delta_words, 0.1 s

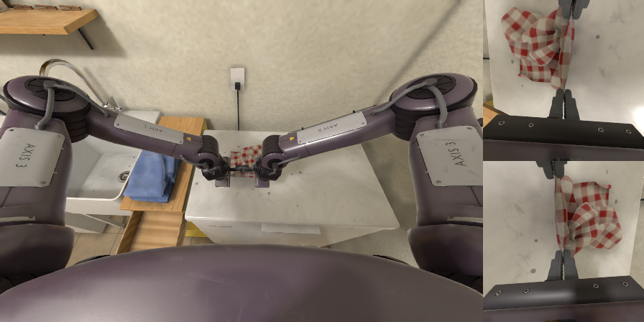R 72 613 337, -5 91 40, 2 -40 92, 3. L -58 614 340, 11 91 40, -1 40 -92, 3. Base. Head 0 56. Camera 1543, 0 83 56, 100 0 0

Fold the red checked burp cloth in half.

R left 1 down 17 near 21 tipaway 2 open 1 L left 1 down 17 near 22 tipaway 2 open 1 B500500500
